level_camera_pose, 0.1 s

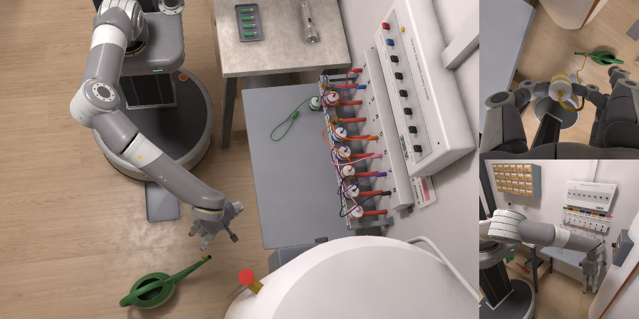R 37 1510 280, 16 99 1, -82 14 -56, 32, tips 0 -27 157, 30 98 176, 0 29 160, -30 102 174. Base. Camera 1597, 6 95 31, 100 -6 0
R509877320516599501418514444032t500500500i500500500m500500500r500500500 B500500500

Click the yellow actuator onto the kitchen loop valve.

R509877320516599501418514444018t500520491m500466480r500506496
